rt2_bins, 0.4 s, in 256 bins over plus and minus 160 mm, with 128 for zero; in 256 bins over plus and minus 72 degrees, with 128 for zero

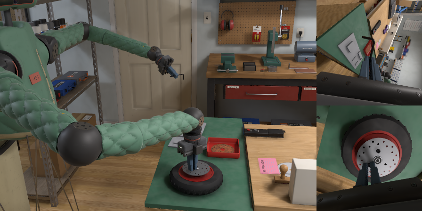R 807 -173 84, 0 0 -100, 79 61 0, 8. L 717 530 252, 63 -61 -48, 29 -40 87, 4. Base. Camera 798 -1341 809, -9 93 -37, 100 8 -4

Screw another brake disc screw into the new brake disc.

0 128 128 128 128 129 43 255 128 128 128 128 128 128 255 128 128 128
